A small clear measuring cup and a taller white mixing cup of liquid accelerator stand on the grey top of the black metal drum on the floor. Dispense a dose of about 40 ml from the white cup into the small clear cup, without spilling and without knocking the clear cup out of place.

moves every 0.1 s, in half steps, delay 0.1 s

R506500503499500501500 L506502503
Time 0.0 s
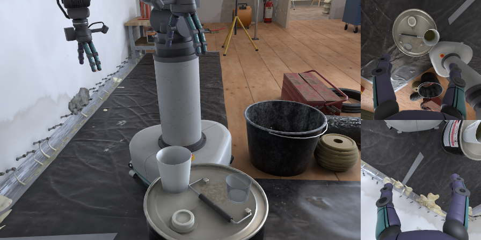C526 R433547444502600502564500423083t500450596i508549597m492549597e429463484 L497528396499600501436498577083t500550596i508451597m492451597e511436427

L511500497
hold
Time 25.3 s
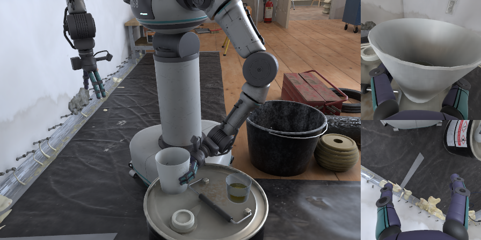C526 R434566443501600501564500423083t500450596i508549597m492549597e429482485 L489611406424523439438500578069t500543596i508463597m492464597e550553437

hold
hold
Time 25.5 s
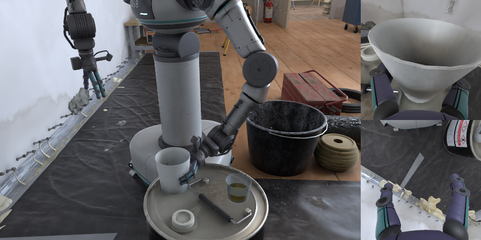C526 R434566443501600501564500423083t500450596i508549597m492549597e429482485 L489611406424523439438500578069t500543596i508463597m492464597e550553437

Lt500491501i500508500m500509500
Lt500499500i500501500m500501500
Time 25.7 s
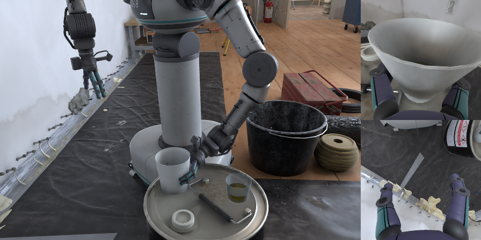C526 R434566443501600501564500423083t500450596i508549597m492549597e429482485 L489611406424523439438500578069t500543596i508463597m492464597e550553437

Lt500501500i500499500m500499500
hold
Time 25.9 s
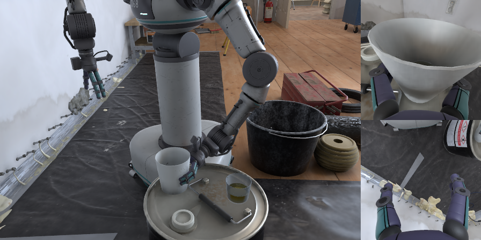C526 R434566443501600501564500423083t500450596i508549597m492549597e429482485 L489611406424523439438500578070t500545595i508463597m492464597e550553437

Li500499500m500499500
Lt500500501
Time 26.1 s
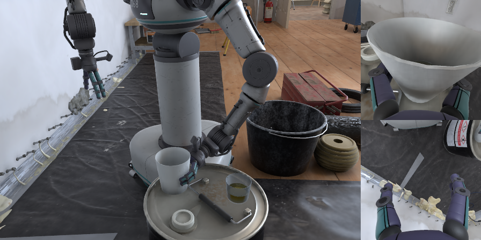C526 R434566443501600501564500423083t500450596i508549597m492549597e429482485 L489611406424523439438500578073t500546595i508462597m492462597e550553437

Lt500503500i500496500m500496500
Lt500506500i500490500m500489500
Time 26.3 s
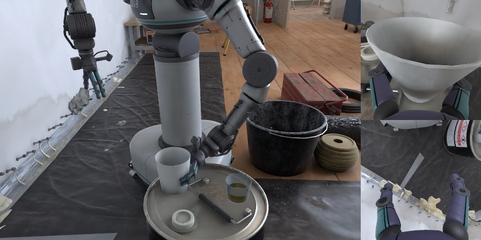C526 R434566443501600501564500423083t500450596i508549597m492549597e429482485 L489611406424523440438500578075t500547595i508461596m492462597e550553437

Lt500508498i500487499m500487499
Lt500508496i500488497m500488497
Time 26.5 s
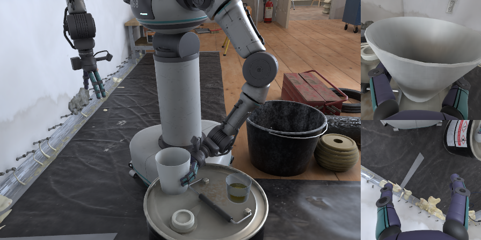C526 R434566443501600501564500423083t500450596i508549597m492549597e429482485 L490611406424523440438500578082t500550595i508457597m492457597e550553437

Lt500508494i500490495m500490495
Lt500507495i500492495m500492495
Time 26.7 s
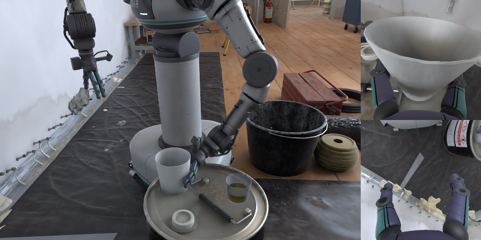C526 R434566443501600501564500423083t500450596i508549597m492549597e429482485 L490611406424523440438500578083t500555594i508448596m492449596e550553437

Lt500504497m500494496
Lt500501500i500497498
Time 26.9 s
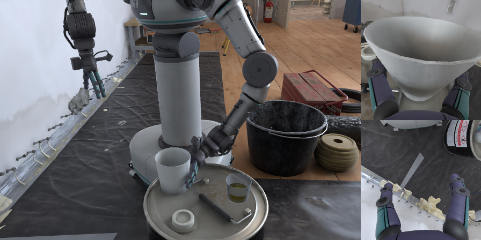C526 R434566443501600501564500423083t500450596i508549597m492549597e429482485 L490611406424523440438500578083t500559590i508443593m492444593e550553437

Lt500499500
hold
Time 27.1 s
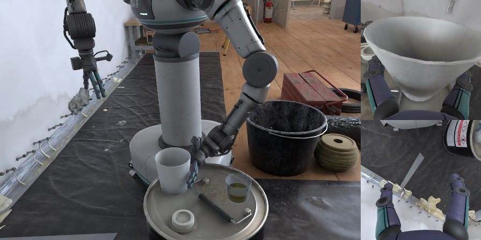C526 R434566443501600501564500423083t500450596i508549597m492549597e429482485 L490611406424523440438500578083t500561589i508441591m492441591e550553437

hold
hold
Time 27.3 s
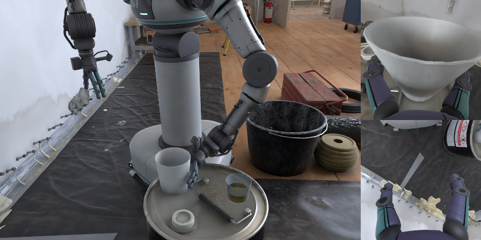C526 R434566443501600501564500423083t500450596i508549597m492549597e429482485 L490611406424523440438500578083t500560590i508440591m492441591e550553437

L506498506
L517492514
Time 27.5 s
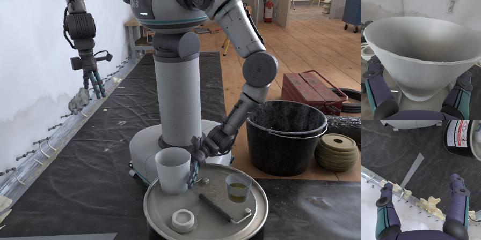C526 R434566443501600501564500423083t500450596i508549597m492549597e429482485 L490611406424523440438500578083t500560590i508440591m492441591e550553437

L531480523503500494500
L541464530508500489500
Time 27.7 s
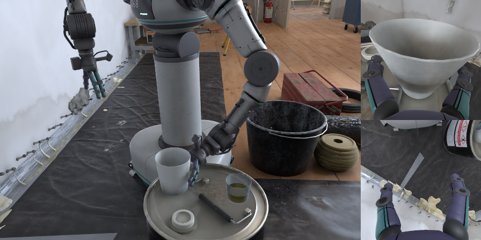C526 R434566443501600501564500423083t500450596i508549597m492549597e429482485 L491610407424523440438500578083t500560589i508440591m492441591e552552437

L545450534514500483500
L544440533517500477500
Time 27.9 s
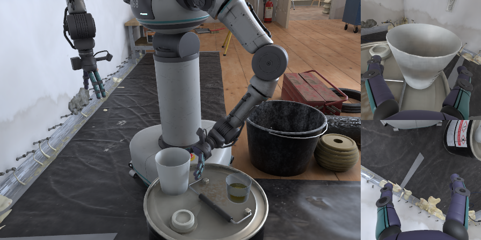C526 R434566443501600501564500423083t500450596i508549597m492549597e429482485 L495606410425528440438500578083t500560589i508440591m492441591e558547436

L542434531517500477500
L540430531514500480500
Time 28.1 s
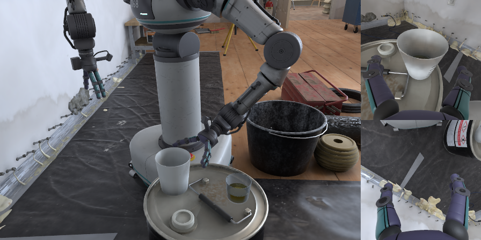C526 R434566443501600501564500423083t500450596i508549597m492549597e429482485 L500600413428538442438500578083t500560589i508440591m492441591e564539434

L537432528511500486500
L534442525507500493500
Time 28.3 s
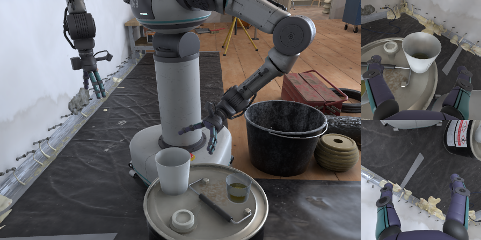C526 R434566443501600501564500423083t500450596i508549597m492549597e429482485 L504592417431547445438500578083t500560589i508440591m492441591e567529429

L525460517503498497500
L514482508
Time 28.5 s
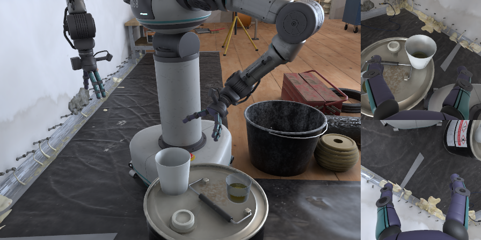C526 R434566443501600501564500423083t500450596i508549597m492549597e429482485 L507585420432551447438500579083t500560589i508440591m492441591e567521424

L507498501499500499500
hold
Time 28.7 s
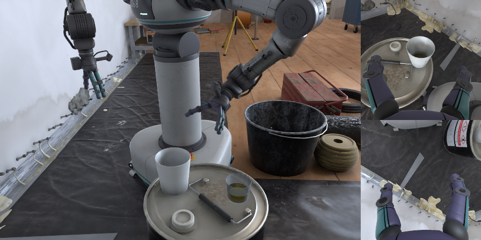C526 R434566443501600501564500423083t500450596i508549597m492549597e429482485 L508582421433551447438500578083t500560589i508440591m492441591e566519422

hold
hold
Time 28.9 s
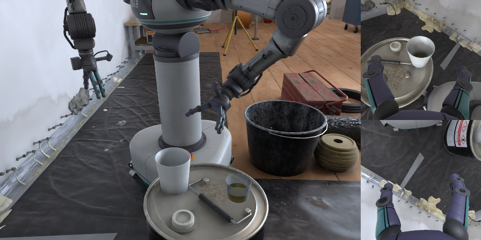C526 R434566443501600501564500423083t500450596i508549597m492549597e429482485 L508582421433552447438500578083t500560589i508440591m492441591e566519422

hold
hold
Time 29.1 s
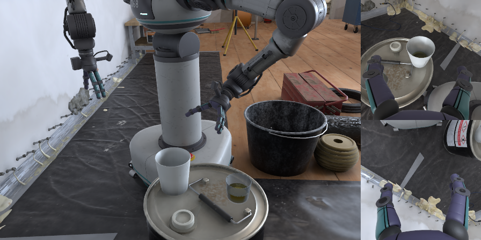C526 R434566443501600501564500423083t500450596i508549597m492549597e429482485 L508582421433551447438500578083t500560589i508440591m492441591e566519422

hold
hold
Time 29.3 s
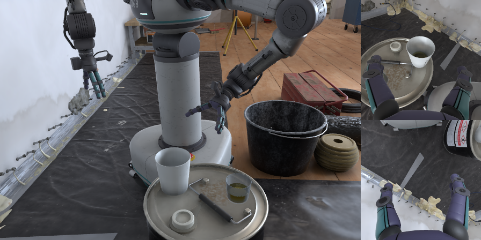C526 R434566443501600501564500423083t500450596i508549597m492549597e429482485 L508583421433551447438500578083t500560589i508440591m492441591e566519422

hold
hold
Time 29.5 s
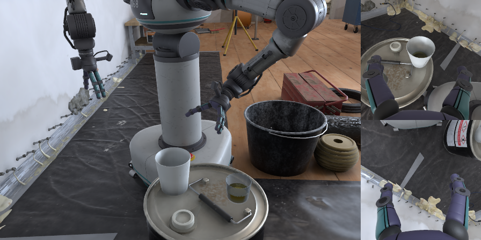C526 R434566443501600501564500423083t500450596i508549597m492549597e429482485 L508583421433551447438500578083t500560589i508440591m492441591e566519422

hold
hold
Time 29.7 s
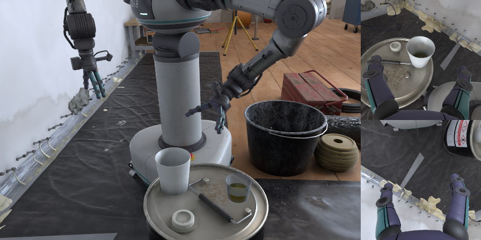C526 R434566443501600501564500423083t500450596i508549597m492549597e429482485 L508583421433551447438500578083t500560589i508440591m492441591e566519422

hold
hold
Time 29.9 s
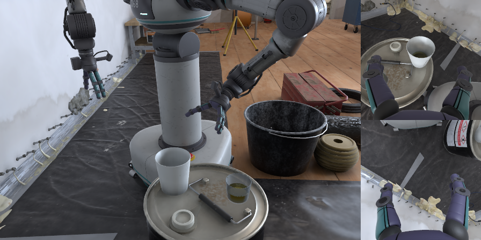C526 R434566443501600501564500423083t500450596i508549597m492549597e429482485 L508583421433551447438500578083t500560589i508440591m492441591e566519422

hold
hold
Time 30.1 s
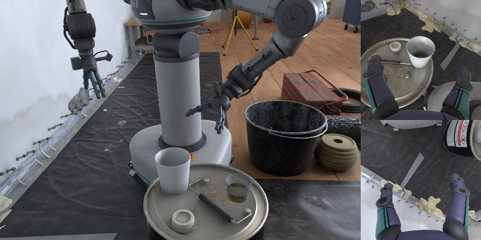C526 R434566443501600501564500423083t500450596i508549597m492549597e429482485 L508583421433551447438500578083t500560589i508440591m492441591e566519422

hold
hold
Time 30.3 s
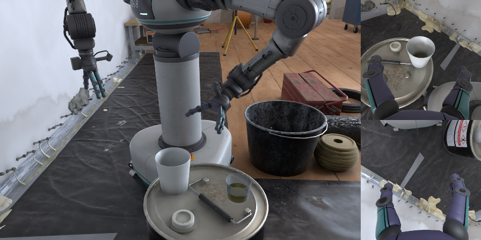C526 R434566443501600501564500423083t500450596i508549597m492549597e429482485 L508583421433551447438500578083t500560589i508440591m492441591e566519422

hold
hold
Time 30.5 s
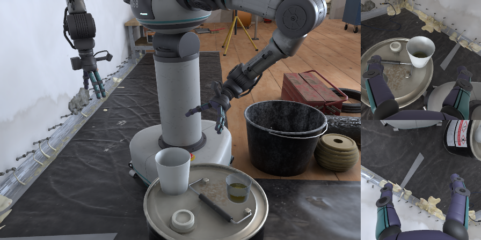C526 R434566443501600501564500423083t500450596i508549597m492549597e429482485 L508583421433551447438500578083t500560589i508440591m492441591e566519422

hold
hold
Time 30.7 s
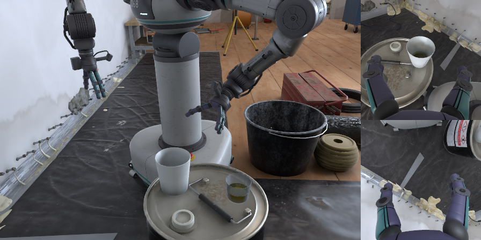C526 R434566443501600501564500423083t500450596i508549597m492549597e429482485 L508583421433551447438500578083t500560589i508440591m492441591e566519422

hold
hold
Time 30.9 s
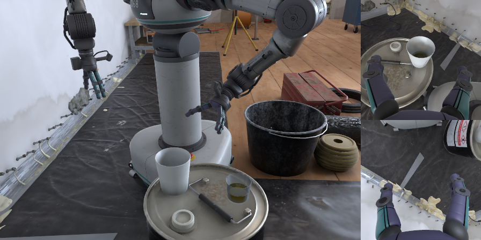C526 R434566443501600501564500423083t500450596i508549597m492549597e429482485 L508583421433551447438500578083t500560589i508440591m492441591e566519422

hold
hold
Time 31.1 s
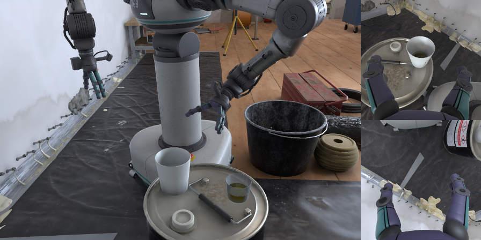C526 R434566443501600501564500423083t500450596i508549597m492549597e429482485 L508583421433551447438500578083t500560589i508440591m492441591e566519422

hold
hold
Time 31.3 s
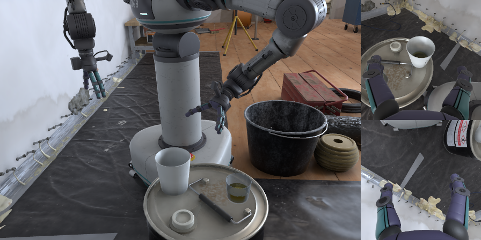C526 R434566443501600501564500423083t500450596i508549597m492549597e429482485 L508583421433551447438500578083t500560589i508440591m492441591e566519422

done
